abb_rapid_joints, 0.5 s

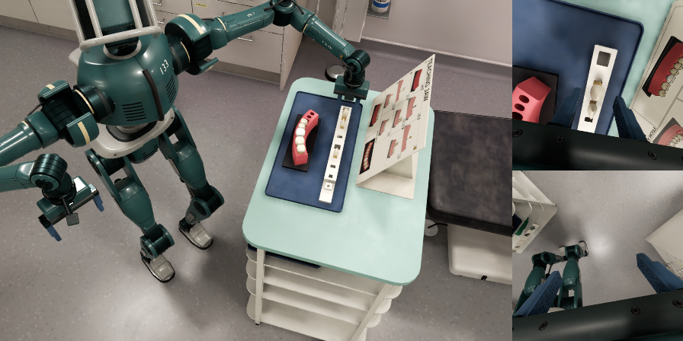R joints 152 86 -126 127 -70 109 -137, 297 -358 1113, 0 0 -100, 0 -100 0, 110. L joints 105 79 -121 73 -83 75 -67, 409 590 917, 0 1 -100, 86 50 0, 48. Torso joints 415. Base. Camera 1002 -447 2122, -41 41 -81, 69 72 1
T_ROB_R: MoveAbsJ [152.4,86.0,-125.8,127.1,-70.4,108.6,-137.0], vmax, fine, tool0;
T_ROB_R: g_MoveTo 110.0;
T_ROB_L: MoveAbsJ [104.5,79.3,-120.6,73.4,-83.0,75.4,-67.3], vmax, fine, tool0;
T_ROB_L: g_MoveTo 48.0;
Set_torso [415.5];
Set_base [0.0,0.0,0.0];

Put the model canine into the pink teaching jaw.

T_ROB_L: MoveAbsJ [101.3,78.8,-121.0,72.5,-81.2,71.7,-67.6], vmax, fine, tool0;
T_ROB_L: g_MoveTo 35.0;
Set_base [-0.1,0.2,0.0];
